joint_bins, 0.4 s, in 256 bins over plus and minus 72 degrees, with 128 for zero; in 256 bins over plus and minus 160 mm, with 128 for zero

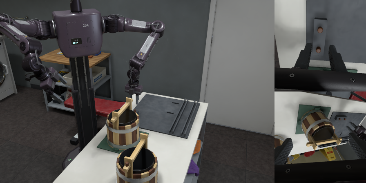R joints 116 41 -127 81 -58 54 72, 536 -185 1216, -18 54 -82, -86 32 40, 110. L joints 82 64 -124 117 -53 -20 93, 325 274 947, 0 0 -100, 69 72 0, 33. Torso joints 924. Base. Camera 1727 -247 1778, -83 32 -45, 37 93 -1

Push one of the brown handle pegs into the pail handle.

128 128 128 128 128 128 128 255 118 128 128 122 138 125 120 77 128 128 128 128
